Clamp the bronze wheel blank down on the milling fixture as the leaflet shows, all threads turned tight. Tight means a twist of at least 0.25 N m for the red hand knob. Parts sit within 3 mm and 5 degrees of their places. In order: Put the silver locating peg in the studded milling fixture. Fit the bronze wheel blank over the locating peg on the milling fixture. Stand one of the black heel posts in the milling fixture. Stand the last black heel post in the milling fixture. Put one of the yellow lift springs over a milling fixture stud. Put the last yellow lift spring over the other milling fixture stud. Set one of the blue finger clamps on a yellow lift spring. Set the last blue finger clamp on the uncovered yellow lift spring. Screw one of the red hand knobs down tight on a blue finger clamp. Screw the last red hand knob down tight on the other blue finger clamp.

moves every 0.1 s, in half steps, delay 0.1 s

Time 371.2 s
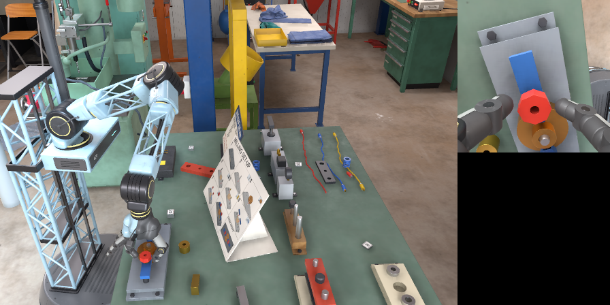C532 R425751498494600500400494501049t500463676i530620661m500536678r470618662e437642606

R498500501500408500500m500499500r500507495
R500498500500408500500i500503497r500505496
R501498502498408501500e475456496
R499498503498408501500
R499500503499408503500r500501499
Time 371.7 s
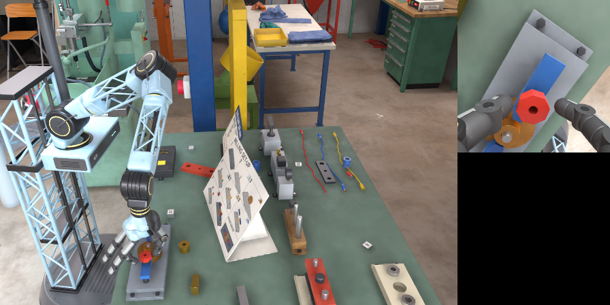C532 R425751498496600496425494434048t500463676i530624657m500535678r470624658e431631605

R498498501500408500500e465456485
R497500499500408500500
R498500501500408500500
R500498500500406500500
R498498501500406500500e456458474
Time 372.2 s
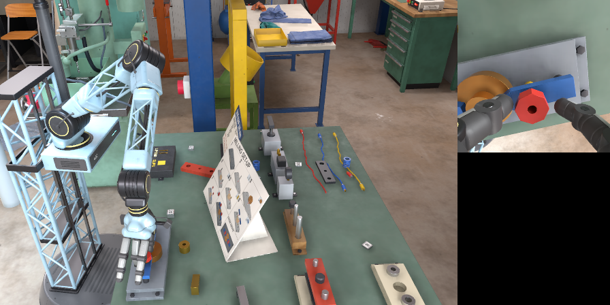C532 R425751498500600494496494400048t500463676i530624657m500535678r470625657e421620600

R497498499498404501500
R498500501498404501500
R497498499500404500500
R497500499501404502500e454474464
R499500498501402502500
